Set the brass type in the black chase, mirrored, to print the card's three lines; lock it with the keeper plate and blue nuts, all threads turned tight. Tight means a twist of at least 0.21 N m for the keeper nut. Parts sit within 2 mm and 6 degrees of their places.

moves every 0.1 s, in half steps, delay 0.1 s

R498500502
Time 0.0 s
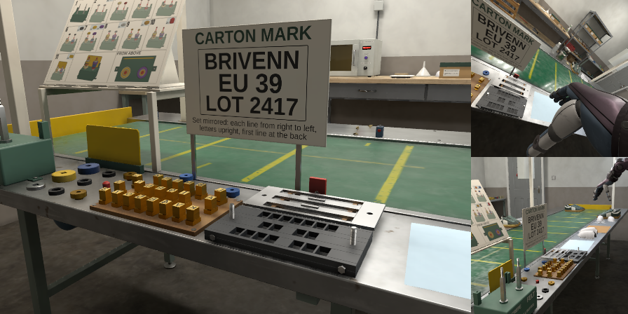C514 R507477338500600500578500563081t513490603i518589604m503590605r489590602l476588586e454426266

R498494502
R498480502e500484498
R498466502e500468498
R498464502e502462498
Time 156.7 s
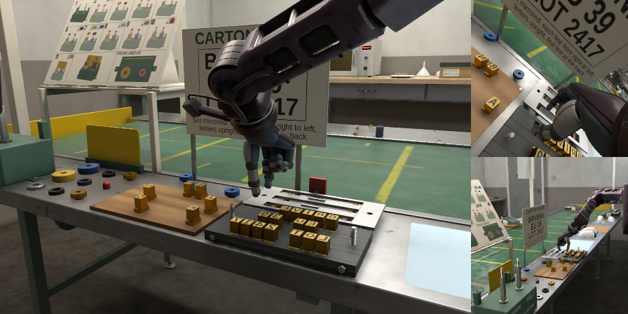C514 R505547396499600499551501586018t512518604i513561605m505536562r492533554l482533550e538476336

R418500564r500501501e445492597
R420498564502498498500e438480594
R420498562e430474592
R422500560e430482578
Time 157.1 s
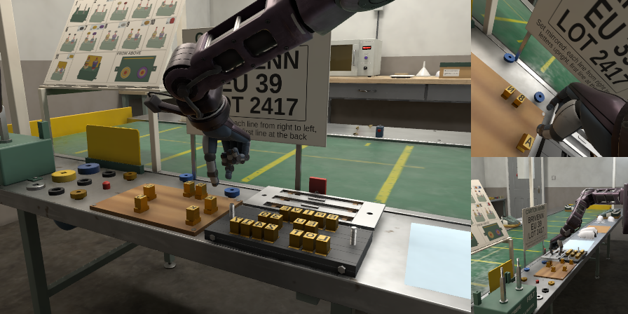C514 R489548409500600500551500586018t512518604i513561605m505536562r492534555l482533550e525473356

R435508550
R451516537
R473512519
hold
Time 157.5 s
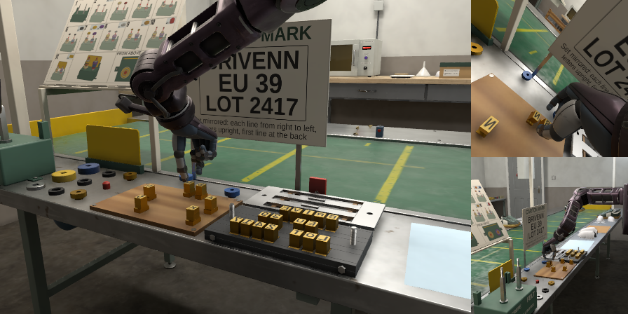C514 R477550419500600500550500586018t512518604i513561605m505536562r492534555l482533550e515474365

hold
hold
R498500498
hold
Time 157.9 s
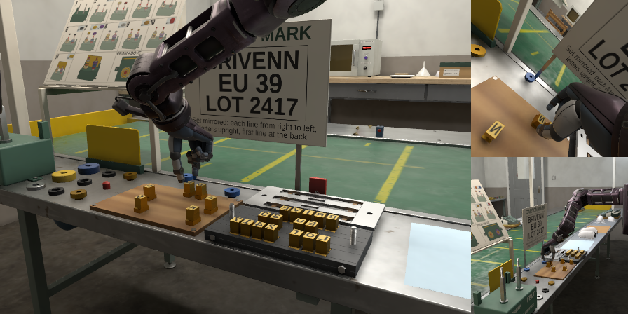C514 R476550419500600500550500586018t512518604i513561605m505536562r492534555l482533550e515474365

R500502498
hold
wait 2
R498518498t501505500i500494500
R496534498
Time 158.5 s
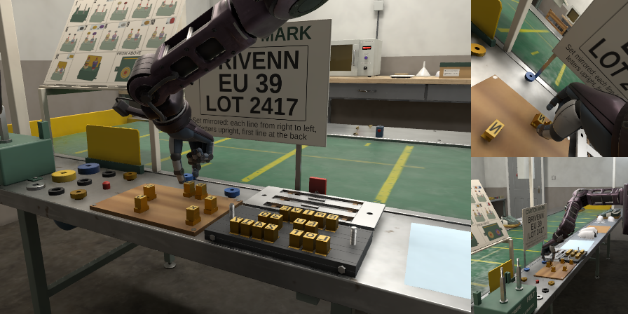C514 R477550419500600500550500586018t512518604i513561605m505536562r492534555l482533550e515475365

R496528498t500505500i500494500
R498510500t500504500i500494500
Rt500504500i501494500
Ri501494500
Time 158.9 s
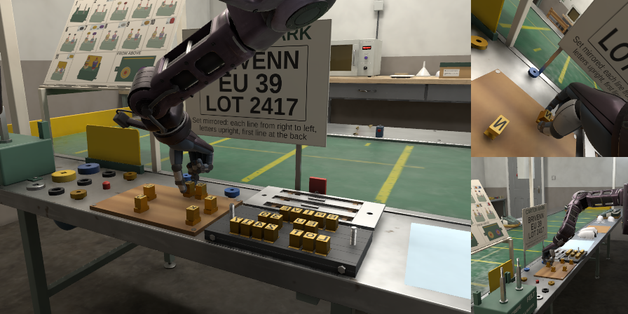C514 R476555419500600500550500586008t513524604i513553606m505537562r492534555l482533550e514478365

Rt500504500i501493500
Rt500503499i500495498
Rt501507498i501493497m500500498r500500498l500501498
Rm500500497l501500498
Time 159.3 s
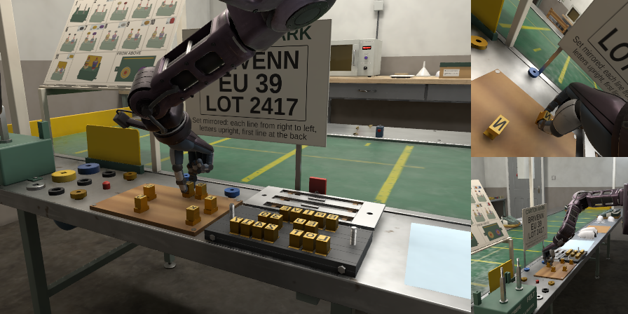C514 R476555419500600500550500586006t513524605i513550606m505537562r492534555l482533550e514478365

Rt501510498i501492498r500500497
R498496500m500500497l501500498
R498484500i501491498m500500497r500500498
R498472498
